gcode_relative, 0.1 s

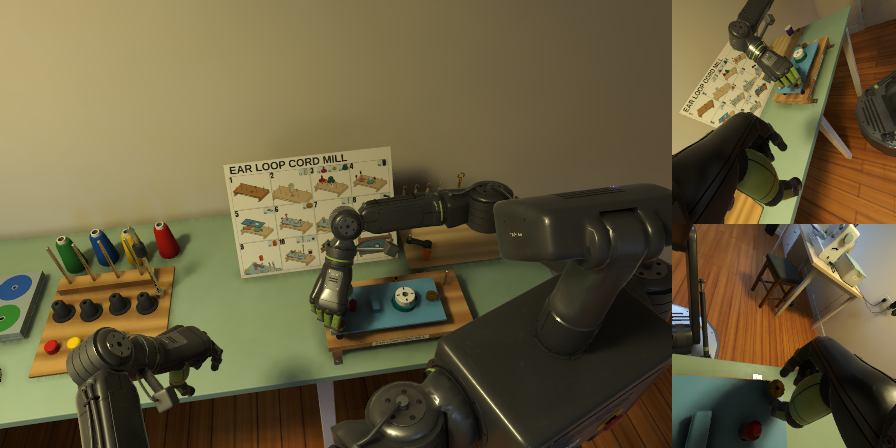R 388 135 869, 0 0 -100, -68 74 0, 19, tips 15 23 124, 15 70 125, 6 43 74, -10 40 66, -21 39 59. L 332 432 996, -1 -1 -100, -40 92 0, 25, tips 15 -19 125, 15 -74 125, 7 -44 74, -10 -41 66, -21 -39 60. Base. Camera -144 405 1770, 63 -32 -71, -48 -88 -3

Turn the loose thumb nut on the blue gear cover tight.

T1 G91 G1 X0.1 Y0.0 Z-2.4 A-0.3 B0.3 C10.0 S14.3
T1 M100 (thumb) 0.2 5.1 0.0
T1 M100 (index) -0.9 -4.7 0.1
T2 G91 G1 X0.0 Y0.0 Z0.0 A0.0 B0.0 C0.0 S24.7
